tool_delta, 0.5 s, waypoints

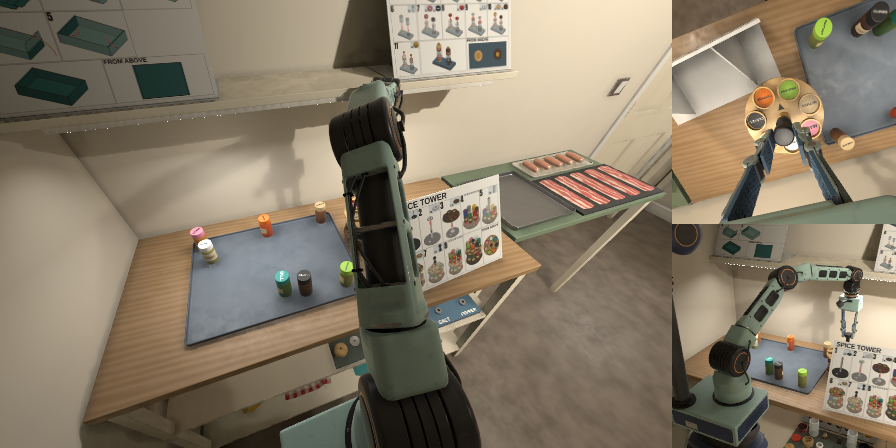R 126 475 703, 1 100 0, -96 1 -27, 32. Base. Head -20 43. Camera 1577, 0 68 73, 100 0 0

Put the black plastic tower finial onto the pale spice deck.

R501501501500500492511 B500500500 E500500
